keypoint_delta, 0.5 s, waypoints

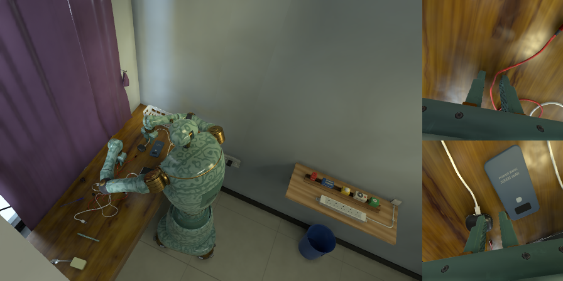R -223 1785 1295, -5 100 -7, 86 0 -51, 22. L -410 1848 1142, 0 100 0, 94 0 -34, 24. Base. Camera 2120, 10 80 60, 99 -12 0

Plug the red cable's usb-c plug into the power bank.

R500500501 L520470510500500500500500500 B500500501
